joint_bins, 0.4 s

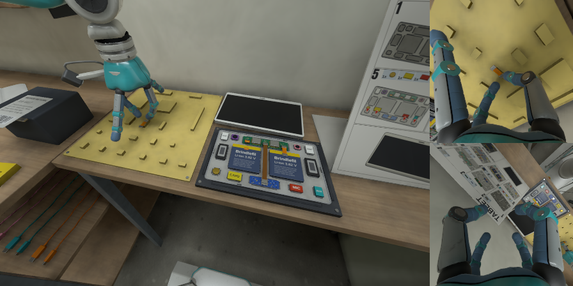R joints 117 52 -84 98 110 -102 -23, 442 -182 382, 10 -26 -96, 1 97 -26, 60, tips 0 -37 123, 36 0 123, 0 36 123, -36 0 123. L joints 58 57 -71 106 72 -78 -31, 428 256 30, 1 0 -100, 3 100 0, 13, tips 0 14 123, 93 0 112, 0 -13 123, -96 0 108. Torso joints 428. Base. Head 13 46. Camera 156 18 258, 68 16 -72, 22 -97 0

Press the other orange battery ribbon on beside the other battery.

128 128 128 128 128 128 128 121 128 128 128 128 128 128 128 128 128 128 128 128 126 127 126 125 126 131 123 26 128 128 128 128 128 128 128 128 128 128 128 128 128 128 128 128 128 128
